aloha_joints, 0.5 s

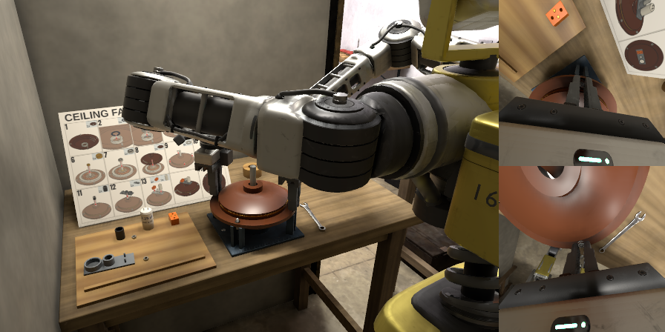R joints 102 0 -119 96 -79 60 50, 363 49 90, 0 0 -100, 64 -77 0, 9. L joints 93 31 -112 78 -83 71 85, 521 181 89, 0 0 -100, 64 -77 0, 9. Torso joints 431. Base. Camera -254 493 542, 80 -42 -42, -47 -88 -1
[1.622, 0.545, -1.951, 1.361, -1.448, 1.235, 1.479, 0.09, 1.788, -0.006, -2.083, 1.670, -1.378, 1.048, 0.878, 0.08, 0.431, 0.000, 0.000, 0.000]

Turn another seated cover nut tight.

[1.609, 0.548, -1.930, 1.360, -1.461, 1.246, 1.366, 0.22, 1.796, -0.013, -2.092, 1.665, -1.365, 1.039, 0.985, 0.12, 0.431, 0.000, 0.000, 0.000]
